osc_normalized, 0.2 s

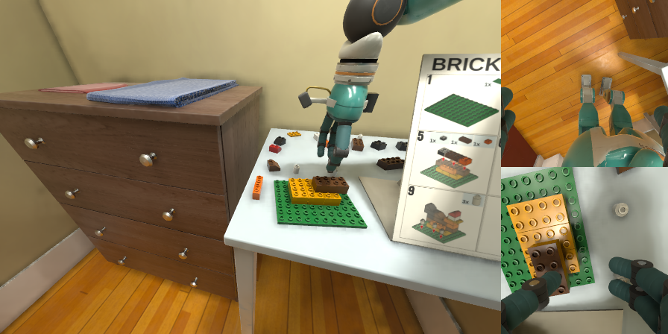R 269 -411 78, 2 -1 -100, 53 -85 2, 44, tips 0 -30 145, 12 31 146, -12 30 146. L 348 131 390, 0 0 -100, 0 -100 0, 126, tips 0 75 145, 12 -74 147, -12 -74 147. Base. Head -46 32. Camera 170 -65 255, 59 -61 -53, -72 -70 0

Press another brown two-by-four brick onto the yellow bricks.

[0.053, -0.188, 0.002, -0.001, 0.008, -0.296, 0.26, 0.000, -0.006, 0.004, 0.000, 0.000, 0.000, 0.000, 0.000, 0.000, 0.000, 0.000, 0.000, 0.000, 0.000, 0.000, -1.00, 0.000, 0.000, 0.000, 0.000, 0.000, 0.000, 0.000, 0.000, 0.000, 0.000, 0.000, 0.000, 0.000, 0.000]
